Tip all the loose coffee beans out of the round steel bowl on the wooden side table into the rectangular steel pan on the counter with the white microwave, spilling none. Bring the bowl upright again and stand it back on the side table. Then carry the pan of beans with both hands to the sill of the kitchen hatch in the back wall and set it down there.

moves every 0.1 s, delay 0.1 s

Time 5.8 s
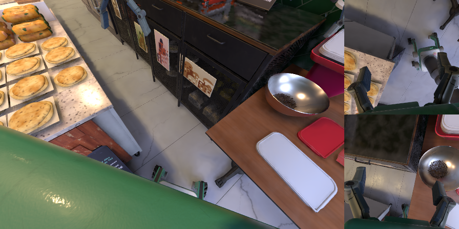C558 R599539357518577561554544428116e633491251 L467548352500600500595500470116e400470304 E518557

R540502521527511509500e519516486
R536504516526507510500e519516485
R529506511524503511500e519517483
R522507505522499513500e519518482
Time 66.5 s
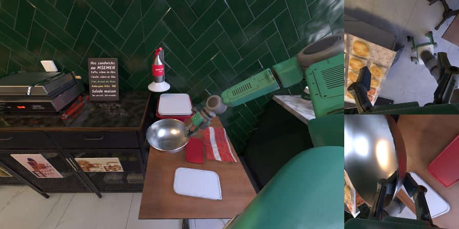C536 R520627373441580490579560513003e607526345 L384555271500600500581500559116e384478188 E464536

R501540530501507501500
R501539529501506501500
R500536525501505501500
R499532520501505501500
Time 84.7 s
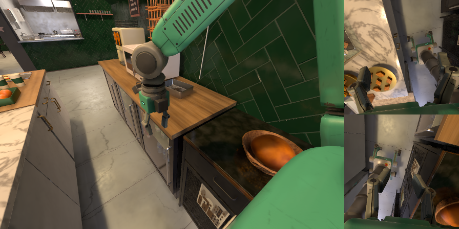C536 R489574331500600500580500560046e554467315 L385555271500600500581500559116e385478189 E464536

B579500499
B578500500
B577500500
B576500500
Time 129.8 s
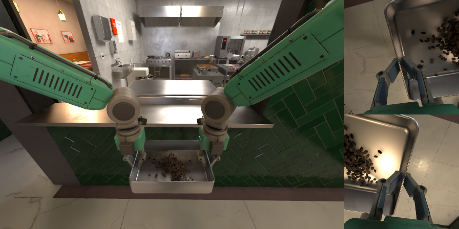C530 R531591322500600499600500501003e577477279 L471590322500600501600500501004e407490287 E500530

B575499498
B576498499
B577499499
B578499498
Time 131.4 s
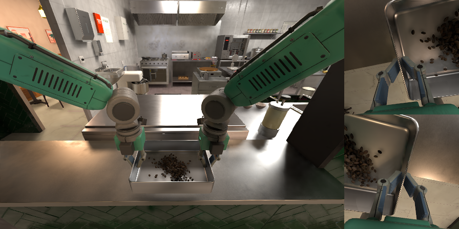C530 R531591322500600499600500501003e577476281 L471590321500600500600500501004e407490290 E500530

B539499499
B534499499
B527500499
B521500500
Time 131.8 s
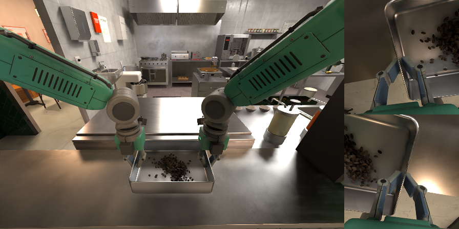C530 R531591322500600499600500501003e577476282 L471590321500600500600500501004e407490290 E500530

B515500500
B509500500
hold
hold
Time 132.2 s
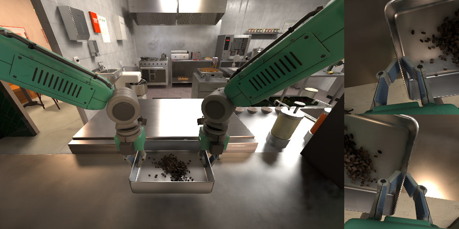C530 R531591322500600499600500501003e577476281 L471590321500600500600500501004e407490290 E500530

hold
hold
hold
R501502500 L502503500
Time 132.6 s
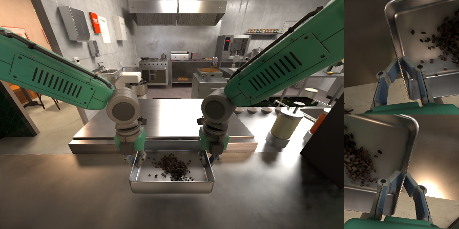C530 R531590322500600499600500501003e577476282 L471590322500600501600500501004e407490290 E500530

R501507499 L502507499
R501515499 L502515499
R501521499 L502521499
R501527499 L502527499
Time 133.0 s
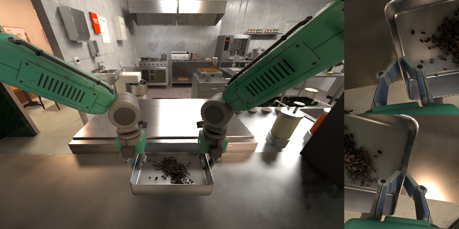C530 R531595322500600499600500501003e575478284 L471595322500600501600500501004e408491292 E500530

R501529499 L502529499e509517515
R501527498 L502528498e508518515
R501523499 L502524498e508516512
R501518499 L502518498
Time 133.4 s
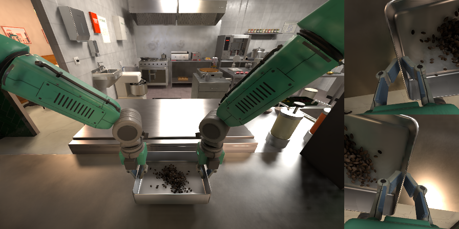C530 R531608322500600499600500501003e569484290 L471608321500600500600500501004e412497297 E500530

R501513499 L502513498
R501507499 L502508499
R501504499501499500540 L502505499500500500540
R501502499 L502502499
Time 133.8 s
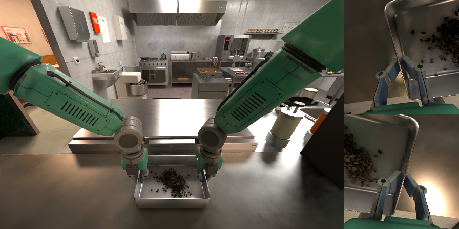C530 R531612322500600500600500501003e567486292 L471612321500600501600500501004e414499299 E500530

hold
hold
hold
hold
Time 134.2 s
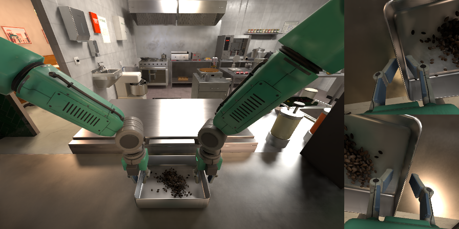C530 R531613322500600500600500502046e566487292 L472612321500600501600500501031e415499299 E500530

hold
hold
hold
hold
hold
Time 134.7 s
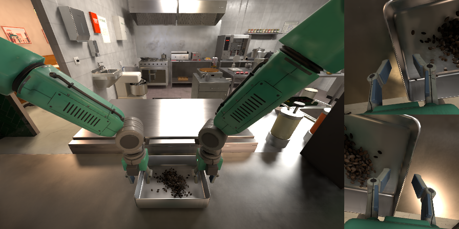C530 R531613322500600500600500502046e566487292 L472612321500600500600500501046e415499299 E500530

hold
R502499499 L502499499
hold
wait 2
R500499498
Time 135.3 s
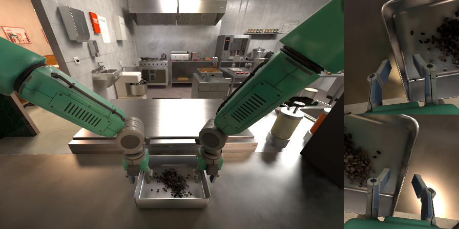C530 R532613322500600500600500502046e566487292 L472612322500600500600500501046e415499299 E500530

R500498498 L500498499
R500494499 L500493499
R501487499 L500487499
R501477498 L501477497
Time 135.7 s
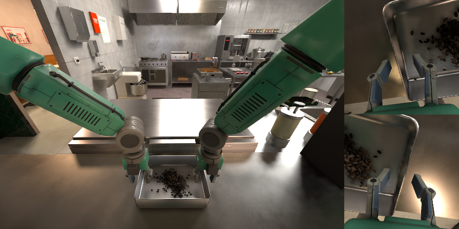C530 R532611322500600500600500502046e567485291 L472610321500600500600500501046e414498298 E500530

R500469495500500500508e517487489 L501469495500500500508e488490491
R500463490 L501463490
R500460485500501500520 L500461485500500500520
R500461477 L500461477
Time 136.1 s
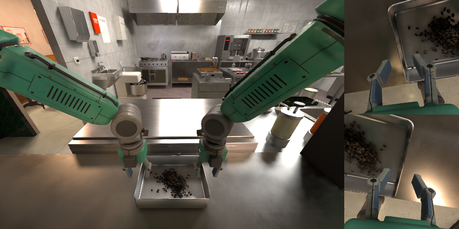C530 R532597319500600500600500501046e574477283 L472597318500600501600500501046e410491292 E500530

R500464471500500500531 L500464471500500500531e488481481
R501470470 L501469470e489485483
R500475473499500500503 L501475473499500500503
R501482480499500500500 L500482480
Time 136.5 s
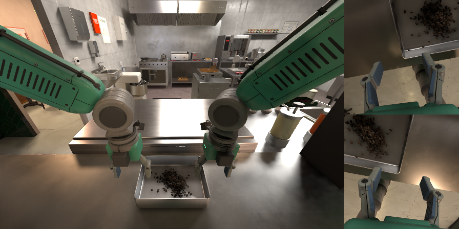C530 R532586309500600501600500501080e577470274 L472585309500600501600500501080e406485286 E500530

R500487487 L500488487
L501494494
R500498497 L501497498
R501499499
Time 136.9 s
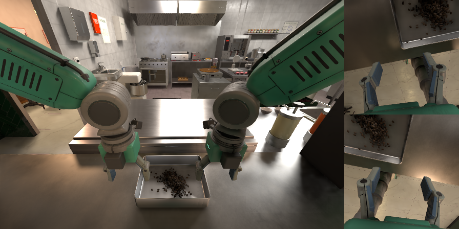C530 R532582305500600500600500501080e579467269 L472581304500600500600500501080e405481282 E500530

hold
hold
hold
hold
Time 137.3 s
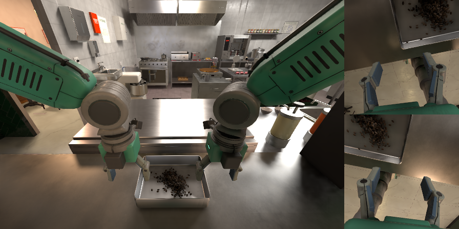C530 R532582305500600500600500501080e579467269 L472581304500600500600500501080e404481282 E500530

hold
hold
hold
hold
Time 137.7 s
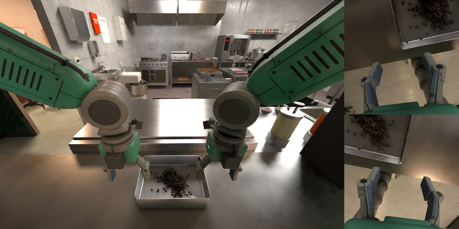C530 R532582305500600500600500501080e579467269 L472581304500600500600500501080e404481282 E500530

done
